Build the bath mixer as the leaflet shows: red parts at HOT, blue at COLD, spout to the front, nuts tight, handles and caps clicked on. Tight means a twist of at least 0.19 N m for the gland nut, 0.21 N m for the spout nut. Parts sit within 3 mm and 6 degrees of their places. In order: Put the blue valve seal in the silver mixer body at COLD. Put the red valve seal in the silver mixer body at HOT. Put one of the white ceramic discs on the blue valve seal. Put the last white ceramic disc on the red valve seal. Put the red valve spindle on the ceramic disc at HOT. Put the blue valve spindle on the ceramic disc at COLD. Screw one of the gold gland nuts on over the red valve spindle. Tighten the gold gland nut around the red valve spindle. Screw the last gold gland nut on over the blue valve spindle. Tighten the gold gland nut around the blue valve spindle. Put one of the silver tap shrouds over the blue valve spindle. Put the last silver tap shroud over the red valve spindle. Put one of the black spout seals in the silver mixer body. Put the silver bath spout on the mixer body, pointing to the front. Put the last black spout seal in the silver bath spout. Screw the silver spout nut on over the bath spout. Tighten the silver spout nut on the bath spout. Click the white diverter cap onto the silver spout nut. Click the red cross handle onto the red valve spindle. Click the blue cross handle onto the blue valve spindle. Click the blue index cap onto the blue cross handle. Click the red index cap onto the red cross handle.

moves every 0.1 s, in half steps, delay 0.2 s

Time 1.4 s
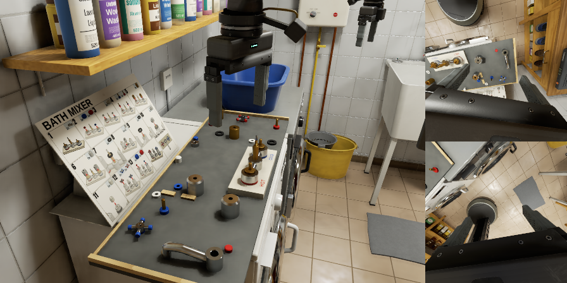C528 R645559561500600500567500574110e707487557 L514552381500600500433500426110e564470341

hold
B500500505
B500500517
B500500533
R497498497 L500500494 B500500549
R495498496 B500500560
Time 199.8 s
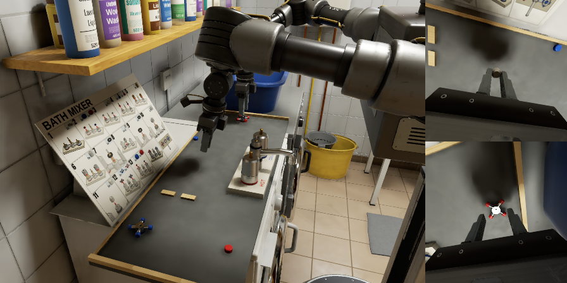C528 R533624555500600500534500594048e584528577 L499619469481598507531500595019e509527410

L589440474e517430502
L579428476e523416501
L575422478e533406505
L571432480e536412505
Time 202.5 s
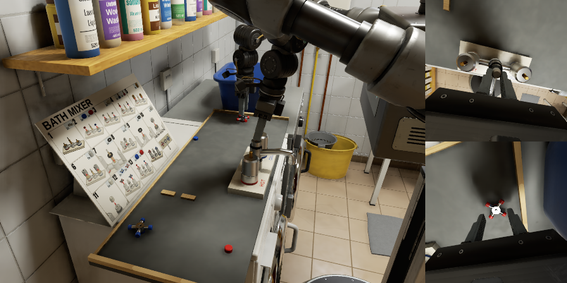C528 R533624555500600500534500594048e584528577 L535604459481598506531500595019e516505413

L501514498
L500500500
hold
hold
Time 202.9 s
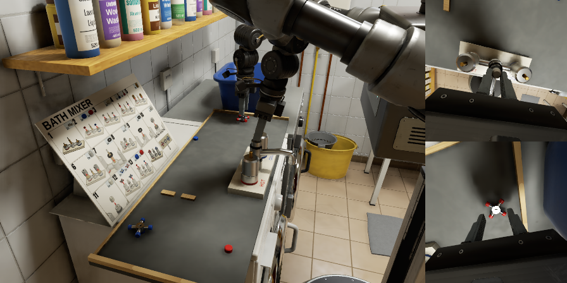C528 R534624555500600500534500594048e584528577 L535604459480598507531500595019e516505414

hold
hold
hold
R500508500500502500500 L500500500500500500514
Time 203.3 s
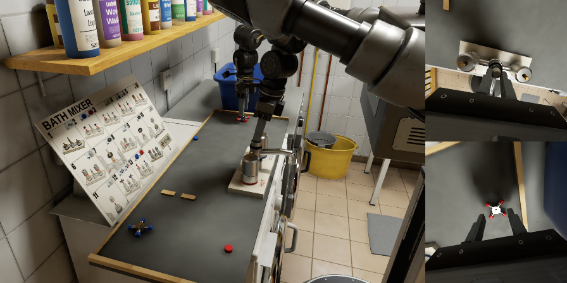C528 R533624555500600500534500594048e584528577 L535604459481598506531500595019e516505413

R500518500 L501500498500500500512
R500532500500502500500
R500538500 L500500500
R503536500
R500526500 L500498500
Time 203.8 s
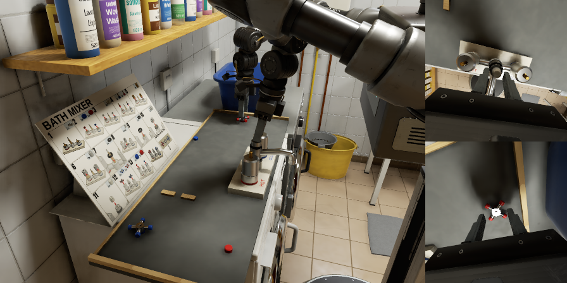C528 R533628555500600500535500594048e583530577 L535604459481598506531500595031e516505413

L501486498
R501504498500500500472 L500468497501500498517
R501500498 L494448495500498497500
L485438484498496496500
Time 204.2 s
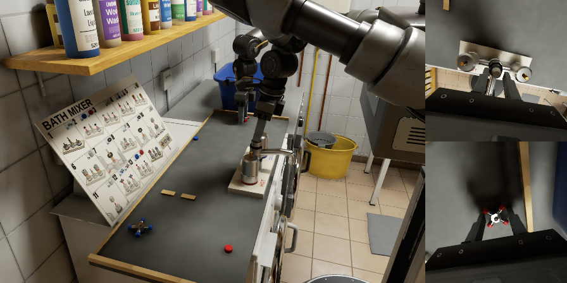C528 R533633555500600500535500594048e582534577 L535603459481598506531500595031e516505413

L461450466497484495500
L436472446498472493500
L412502428498464493500
R498496499 L401522419500462494500e464524405
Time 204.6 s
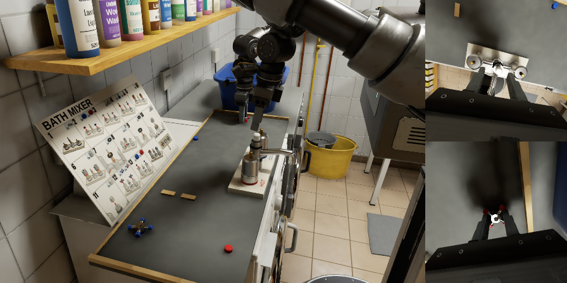C528 R534633555500600500535500594029e582534577 L531593456484599505527500596048e516498405

R500484500 L397536415500460494500e465534406
R500466500 L400538417500460494500e471536411
R500442500 L402538417500460494500e476540415
R500426497 L402538417501460496500e482540420
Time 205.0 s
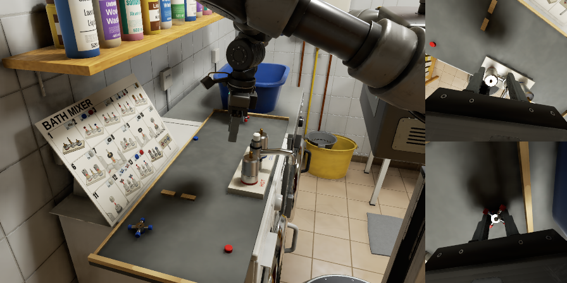C528 R533632555500600500535500594029e583534577 L513596441488599501501500600048e509502386

R500436482500496500500 L401540416501460496500e487540427
R499460462500492500500 L400538417501460496500e490540438
R497482431500486500500 L398538419502460494500e494536447
R495492405500480500500 L395538419502460494500
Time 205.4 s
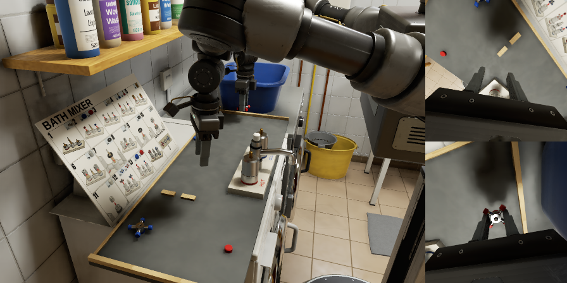C528 R533620554499600500534501594029e585526577 L493604424492600498473500596048e505510370

R495500387501476498500e440490453 L398540419503460497500
R494500380500474500500e437492447 L404540421503462497500
R493498377498474499500e434494439 L419544434503468497500
R495498378498474499500e435496435 L439550452503476497500
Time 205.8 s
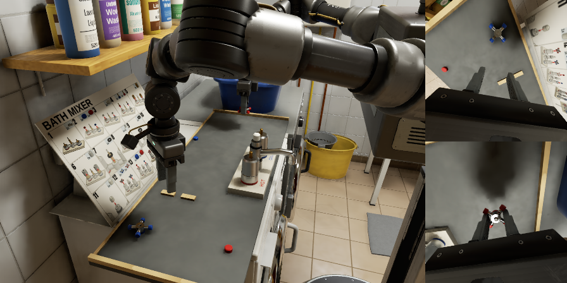C528 R533618537499600500523500597029e577524571 L472611408497600498448500585048e504518361

R495494378500476500500e434494426 L464546477503488500500
R494486380500476500500e438490422 L484538491
R495466387500476500500e448478423 L496524499
R496446393498478499500e460460425 L500514500500500500500
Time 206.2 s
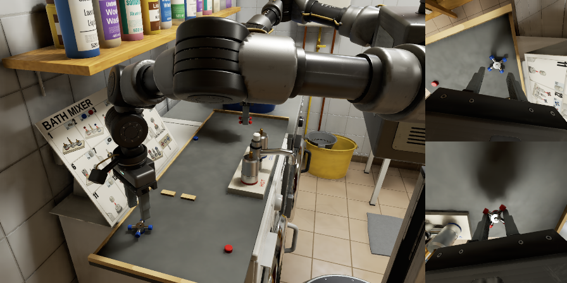C528 R531617513500600500505500600029e563523558 L460621397500600500434500575048e503526360

R498430402497480500500e473448428
R497426407500482500500
R495440408500480500500
R495460408500480500500
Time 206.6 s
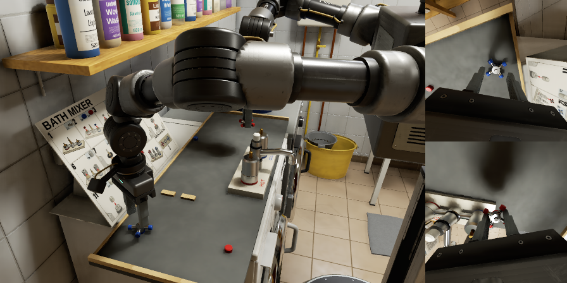C528 R530608491500600500490500599029e555516542 L459625397500600500434500575048e502529361

R497468410500480500500
R494466410500482500500
R496476401498480499500e483480410 L502500501
R496492393500478500500e482490399
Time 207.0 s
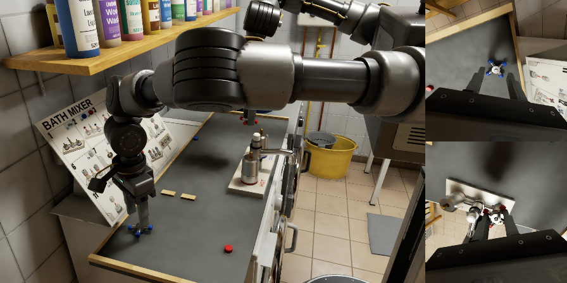C528 R530598473500600500476500597029e550509526 L459625397500600500434500575048e502529361

R496510390499478502500e482506396
R495524400499480502500e485518407
R495530429499486502500
R497528460500490500500
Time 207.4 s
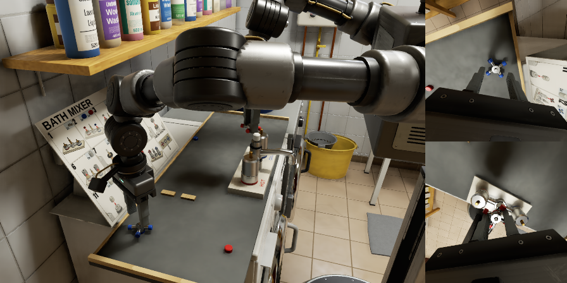C528 R529596452500600500462500593029e547507507 L459625397500600500434500575048e502529361

R499520486
R503514497
R502506501
hold
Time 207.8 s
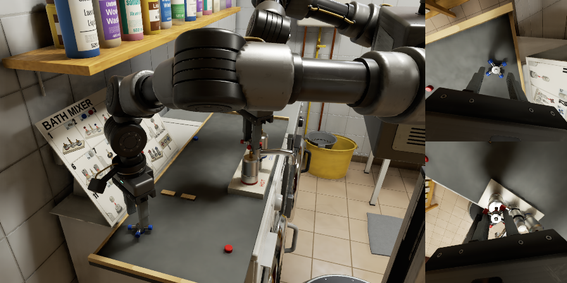C528 R528601441500600500455500589029e545511497 L459625397500600500434500575048e502529361

hold
hold
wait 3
R500502500
R500506500
